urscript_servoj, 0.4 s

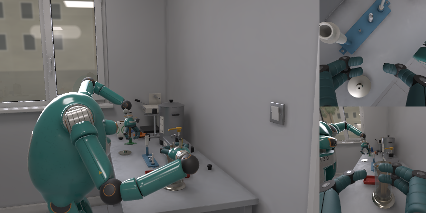R joints 25 40 15 89 129 -94 22, 417 -253 253, 1 100 1, 100 -1 0, 21, tips 0 -20 129, 12 18 131, -12 18 130. L joints 40 112 -53 124 113 -46 58, 330 378 128, 13 -30 -95, -78 -62 9, 36, tips 0 27 130, 12 -26 131, -12 -26 131. Torso joints 473. Base. Camera 79 -1420 614, 23 96 -15, 97 -24 -2
servoj([0.4408, 0.7030, 0.2593, 1.5612, 2.2458, -1.6455, 0.3855]) # right
rq_move(213) # right
set_thumb([0.000, -0.020, 0.129]) # right
set_index([0.012, 0.018, 0.131]) # right
set_middle([-0.012, 0.018, 0.130]) # right
servoj([0.7006, 1.9577, -0.9175, 2.1631, 1.9669, -0.8033, 1.0145]) # left
rq_move(182) # left
set_thumb([0.000, 0.027, 0.130]) # left
set_index([0.012, -0.026, 0.131]) # left
set_middle([-0.012, -0.026, 0.131]) # left
set_torso([0.473])
set_base([0.000, 0.000, 0.0000])

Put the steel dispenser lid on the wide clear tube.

set_index([0.012, 0.019, 0.131]) # right
servoj([0.6016, 1.9402, -0.9742, 2.0890, 1.7319, -0.8499, 1.1726]) # left
rq_move(183) # left
set_base([0.000, 0.000, 0.0001])
